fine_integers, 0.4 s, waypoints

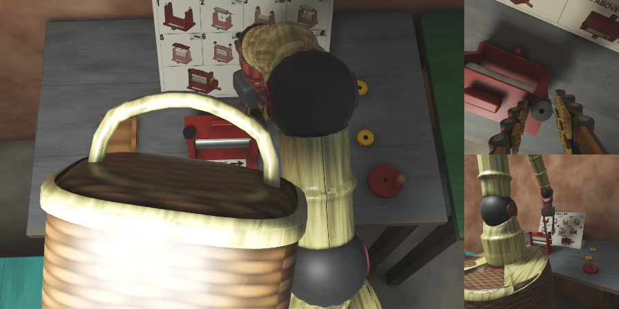R 493 -45 169, 0 -1 -100, 21 -98 1, 35. Base. Camera -95 162 1414, 37 -10 -92, -25 -97 0
49337,-4517,16859,31194,3274,-4,3506,0,0,0

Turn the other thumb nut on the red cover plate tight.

49374,-4562,16833,28032,14113,-103,3503,38,-1,1
